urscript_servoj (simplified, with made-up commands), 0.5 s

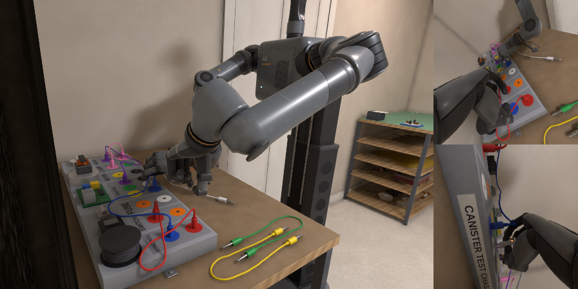R joints 73 5 -118 64 5 -83 88, 635 61 67, 62 -56 -55, 78 45 42, 0, tips 12 36 107, 25 56 109, 6 45 63, -14 43 56. L joints 62 73 -85 56 -34 68 80, 594 381 154, 0 0 -100, -24 97 0, 9, tips 17 -28 107, 26 -64 109, 6 -44 75, -13 -40 67. Torso joints 751. Base. Camera 762 864 408, -40 -87 -28, -91 41 4
right: servoj([1.2728, 0.0806, -2.0528, 1.1213, 0.0930, -1.4459, 1.5307])
right: rq_move(255)
right: set_thumb([0.012, 0.036, 0.107])
right: set_index([0.025, 0.056, 0.109])
right: set_middle([0.006, 0.045, 0.063])
right: set_ring([-0.014, 0.043, 0.056])
left: servoj([1.0788, 1.2754, -1.4902, 0.9713, -0.5885, 1.1877, 1.4012])
left: rq_move(230)
left: set_thumb([0.017, -0.028, 0.107])
left: set_index([0.026, -0.064, 0.109])
left: set_middle([0.006, -0.044, 0.075])
left: set_ring([-0.013, -0.040, 0.067])
set_torso([0.751])
set_base([0.000, 0.000, 0.0000])

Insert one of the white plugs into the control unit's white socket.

right: servoj([1.2016, 0.0109, -2.0854, 0.9691, 0.0878, -1.3694, 1.5556])
right: set_thumb([0.020, 0.053, 0.098])
right: set_index([0.024, 0.039, 0.098])
left: servoj([1.0780, 1.2749, -1.4903, 0.9712, -0.5885, 1.1868, 1.4007])
left: rq_move(229)
left: set_index([0.026, -0.065, 0.109])
set_base([0.000, 0.000, -0.0001])
